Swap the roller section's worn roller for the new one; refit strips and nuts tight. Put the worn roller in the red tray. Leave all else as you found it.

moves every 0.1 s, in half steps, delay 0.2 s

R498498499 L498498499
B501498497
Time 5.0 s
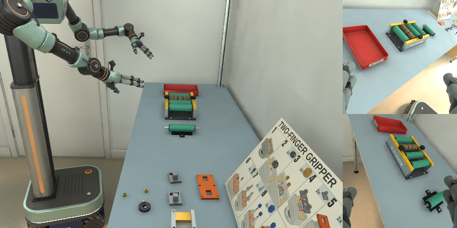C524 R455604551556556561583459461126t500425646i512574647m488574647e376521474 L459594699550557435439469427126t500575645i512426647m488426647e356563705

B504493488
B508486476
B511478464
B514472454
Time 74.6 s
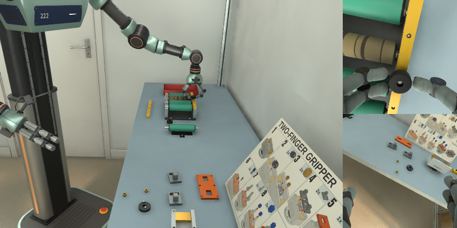C524 R419604423583556507535459416126t500425646i512574647m488574647e308521419 L537635607500600500599500516031t500525629i512477631m488477631e461553607

L496500501500494500500i500505500m500505500
L498500501501488498500t500500498i500501499m500501499
L499498502501452498500t500495497i500502498m500502498
L499498502498412499500t500492496i500503497m500504497
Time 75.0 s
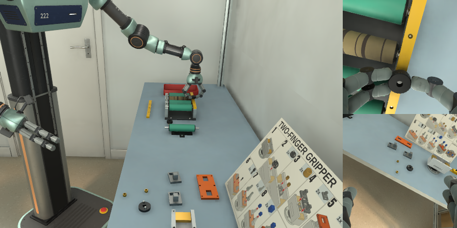C524 R419604423583556507535459416126t500425646i512574647m488574647e308521419 L537635607500600500598500520024t500523630i512482631m488482631e461553607

L500498500498394499500t500492497i500504498
L498498499500390500500t500492497i500506498m500506498
L498496499500388500500
L498496499500388500500
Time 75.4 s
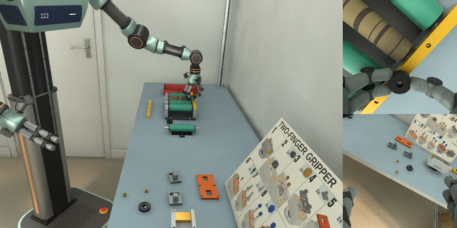C524 R419604423582556507535459416126t500425646i512574647m488574647e308521419 L537636607500600500573500568022t500521628i512482630m488482630e461553608

L498498499500392500500m500506498
L498498499498390499500
L498498499498390499500
L498498499500390500500
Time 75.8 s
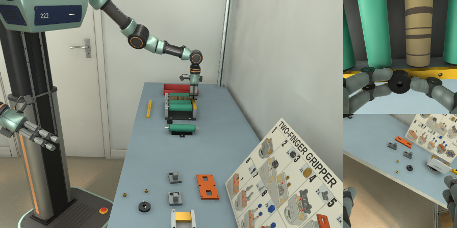C524 R419604423583556507535459416126t500425646i512574647m488574647e308521419 L537635607500600501499499600021t500521629i512483630m488483630e461553607

L498498499500388500500
L498498499500390500500
L498498499500388500500
L498498499500390500500
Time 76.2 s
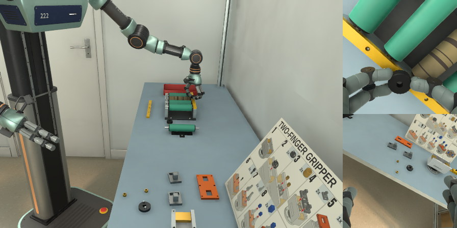C524 R419604423583556507535459416126t500425646i512574647m488574647e308521419 L537635607500600500426500567021t500521629i512483630m488483630e461553607

L498496499498388499500
L498498499498390499500
L500498500500390500500
L498496499500390500500
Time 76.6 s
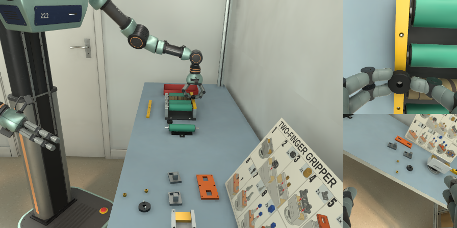C524 R419604423583556507535459416126t500425646i512574647m488574647e308521419 L537635607500600500401500489021t500521629i512483630m488483630e461553608

L498498499500390500500
L499498502500390500500
L499498502500390500500
L498498501500390500500
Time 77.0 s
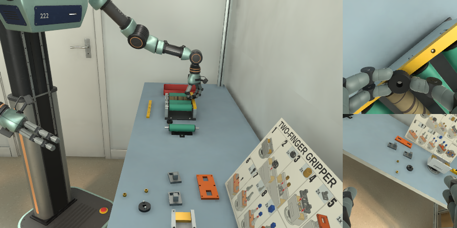C524 R419604423583556507535459416126t500425646i512574647m488574647e308521419 L537635607500600500440500420021t500521629i512483630m488482631e461553608

L498498501500390500500
L499498502500392500500t500493498m500507497
L498498501500388500500
L498498501500390500500
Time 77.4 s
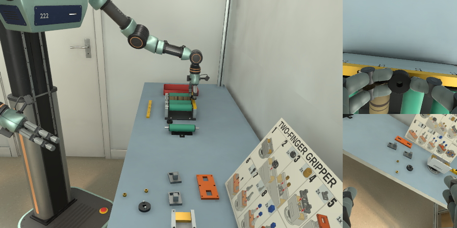C524 R419604422583556507535459416126t500425646i512574647m488574647e308521419 L537635607500600500518500402021t500521629i512483630m488482631e461553608

L498498501500390500500
L498498501500398500500
L498498501500436500500
L498498501500478500500
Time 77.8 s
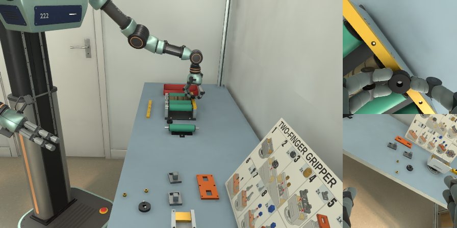C524 R419604422583556507535459416126t500425646i512574647m488574647e308521419 L537635607500600500585500447021t500521629i512483630m488483631e461553608

hold
hold
L498498501500502500500t500495498i500505498m500505498
L498498501500504500500t500498499i500502499m500502499
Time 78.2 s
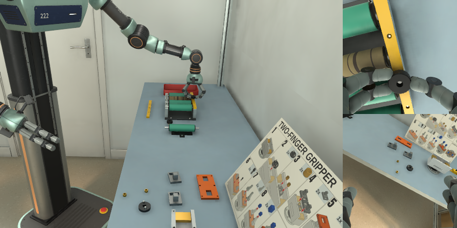C524 R419604422583556507535459416126t500425646i512574647m488574647e308521419 L537635607500600500597500474021t500521629i512483630m488483631e461553608

L498498501500506500500t500501500i500499500m500499500
L498498501500514500500t500502500i500498500m500498500
L498498499500550500500t500503500i500497500m500496500
L498498499500588500500t500504500i500496500m500496500
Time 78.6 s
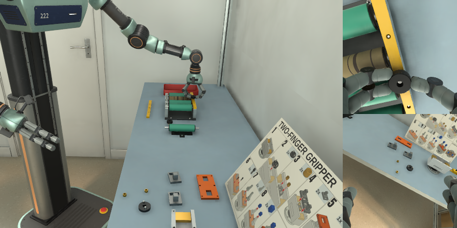C524 R419604423583556507535459416126t500425646i512574647m488574647e308521419 L537635607500600500595500470023t500522630i512482631m488482631e461553608

L500498500500606500500i500496500
L499498502500608500500t500501500i500497500m500497500
L498498501500612500500i500498500
L498498499498612499500t500499500
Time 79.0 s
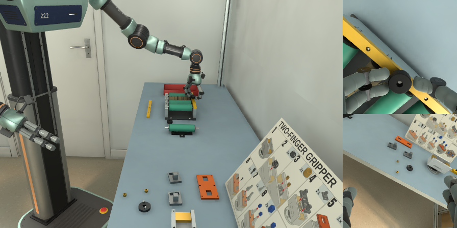C524 R419604423583556507535459416126t500425646i512574647m488574647e308521419 L537635607500600500559500419031t500526630i512478631m488478631e461553607

L498498499498610499500
L499498502501610498500
L498498501501610498500
L498498501500610500500
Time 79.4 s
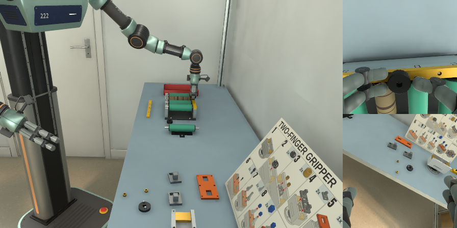C524 R419604423583556507535459416126t500425646i512574647m488574647e308521419 L537635607500600500479500402032t500525630i512476631m488476631e461553608

L498498501500610500500
L500498500500612500500
L498498501500612500500
L498498501500608500500
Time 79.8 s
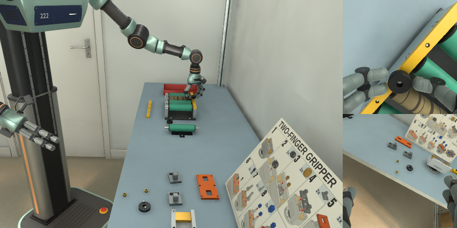C524 R419604423583556507535459416126t500425646i512574647m488574647e308521419 L537635607500600500413500450032t500525630i512476631m488476631e461553608

L498498501500612500500
L498498499500612500500
L498498499501610498500
L499498502501608498500
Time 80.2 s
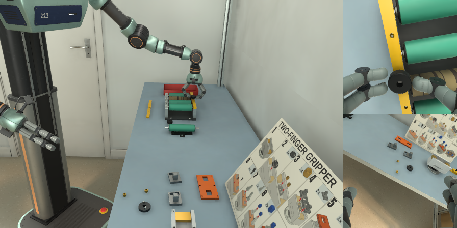C524 R419604423583556507535459416126t500425646i512574647m488574647e308521419 L537635607500600500405500531032t500525630i512476631m488476631e461553608

L498498501500610500500
L500498500500612500500
L498498501500610500500
L498498501500608500500
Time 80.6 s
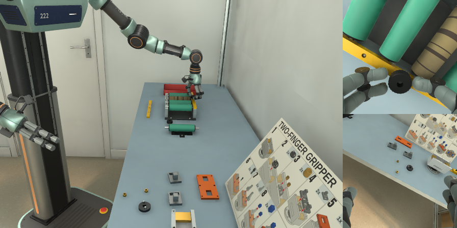C524 R419604423583556507535459416126t500425646i512574647m488574647e308521419 L537635607500600500459500591032t500525630i512476631m488476631e461553608

L498498501500608500500
L498498499501610498500
L498498499501610498500
L498498501502612501500
